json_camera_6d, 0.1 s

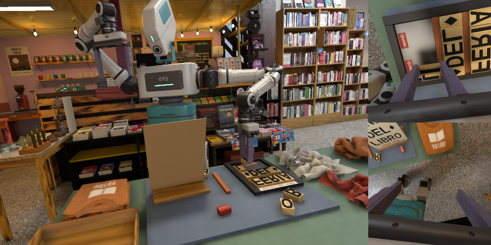R -299 -210 836, 8 98 20, -98 4 20, 128. L 275 158 842, 8 98 19, 19 18 -97, 50. Base. Camera 423, -8 -98 -20
{"right": {"position": [-0.299, -0.210, 0.836], "rotation": [-0.190, 0.215, -0.958, -0.978, 0.040, 0.203], "gripper": 0.128}, "left": {"position": [0.275, 0.158, 0.842], "rotation": [0.979, -0.115, 0.169, 0.188, 0.176, -0.966], "gripper": 0.050}, "base": [0.000, 0.000, 0.000]}

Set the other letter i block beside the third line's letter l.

{"right": {"position": [-0.299, -0.210, 0.836], "rotation": [-0.190, 0.214, -0.958, -0.978, 0.039, 0.203], "gripper": 0.128}, "left": {"position": [0.277, 0.161, 0.848], "rotation": [0.975, -0.119, 0.188, 0.207, 0.180, -0.962], "gripper": 0.045}, "base": [0.000, 0.000, 0.000]}
